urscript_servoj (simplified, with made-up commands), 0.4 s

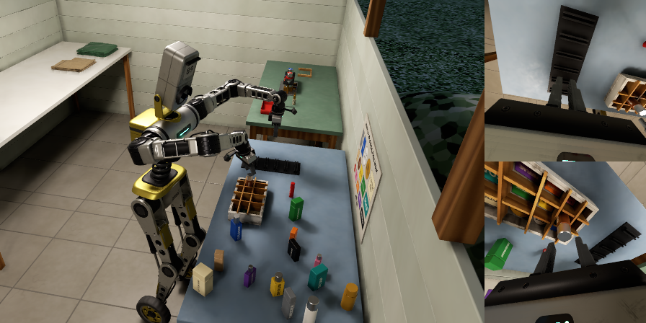R joints 109 -4 -110 95 -86 52 -140, 379 147 150, 18 29 -94, -86 52 -1, 39. L joints 110 82 -103 97 -86 96 29, 389 460 196, 0 0 -100, 25 -97 0, 13. Torso joints 463. Base. Camera 924 -1293 1189, -32 78 -54, 91 41 5
right: servoj([1.9056, -0.0649, -1.9187, 1.6652, -1.4964, 0.9106, -2.4388])
right: rq_move(165)
left: servoj([1.9217, 1.4380, -1.8045, 1.6989, -1.5075, 1.6772, 0.5129])
left: rq_move(226)
set_torso([0.463])
set_base([0.000, 0.000, 0.0000])

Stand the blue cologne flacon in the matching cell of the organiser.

right: servoj([2.0170, 0.1389, -1.9093, 1.8323, -1.4606, 0.9674, -2.3153])
right: rq_move(159)
left: servoj([1.9226, 1.4383, -1.8037, 1.6997, -1.5074, 1.6786, 0.5135])
